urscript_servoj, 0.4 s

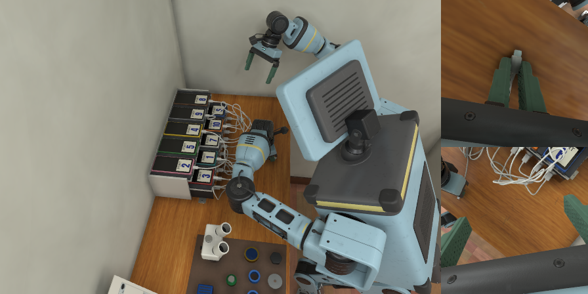R joints 132 51 -66 80 107 -102 -33, 569 -302 304, 15 40 -90, 94 -34 0, 110. L joints 113 -5 -90 79 94 -82 -59, 416 -144 15, -20 -16 -97, -60 80 0, 11. Torso joints 339. Base. Camera 181 655 1125, 33 -53 -78, -88 -48 -5
servoj([2.3096, 0.8885, -1.1538, 1.3963, 1.8731, -1.7789, -0.5749]) # right
rq_move(1) # right
servoj([1.9783, -0.0919, -1.5640, 1.3870, 1.6446, -1.4280, -1.0304]) # left
rq_move(230) # left
set_torso([0.339])
set_base([0.000, 0.000, 0.0000])

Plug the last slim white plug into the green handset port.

servoj([2.3099, 0.8874, -1.1542, 1.3955, 1.8727, -1.7788, -0.5747]) # right
servoj([2.0677, -0.1181, -1.5257, 1.3892, 1.6399, -1.3844, -0.5580]) # left
rq_move(255) # left
